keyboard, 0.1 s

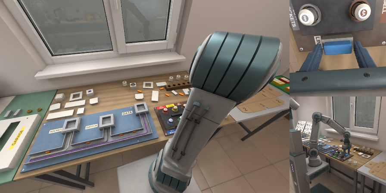R 314 501 400, 0 100 0, -25 0 97, 59. Base. Camera 550, 0 70 71, 100 0 0

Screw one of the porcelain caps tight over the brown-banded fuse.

> a4 r10 w2 q2
